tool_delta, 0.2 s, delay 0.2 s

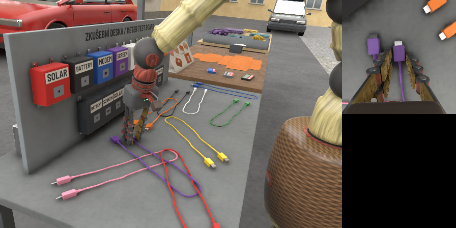R -84 409 760, -14 97 18, 77 -1 63, 27. Base. Camera 435, 3 39 92, 100 -8 0

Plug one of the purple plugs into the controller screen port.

R500500501500500500490 B500500500
